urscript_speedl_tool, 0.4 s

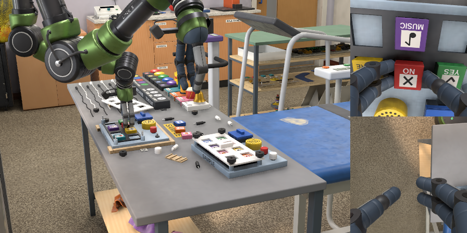R 30 236 968, 0 100 0, -35 0 94, 20, tips 0 -19 145, 12 18 147, -12 18 147. L -195 543 1655, 0 100 -2, -29 2 96, 31, tips 0 24 145, 12 -25 146, -12 -24 147. Base. Camera 1387, -1 30 95, 100 3 0

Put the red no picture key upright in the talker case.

speedl(in_tool([0.000, 0.000, 0.000, 0.00, 0.00, 0.00]), a=5) # right
rq_move(214) # right
set_thumb([0.000, 0.000, 0.000]) # right
set_index([0.000, 0.000, 0.000]) # right
set_middle([0.000, 0.000, 0.000]) # right
speedl(in_tool([0.001, -0.001, -0.003, 0.00, 0.00, 0.00]), a=5) # left
rq_move(192) # left
set_thumb([0.000, 0.025, 0.005]) # left
set_index([0.000, -0.020, 0.004]) # left
set_middle([0.000, -0.025, 0.005]) # left
set_base([0.000, 0.000, 0.000])
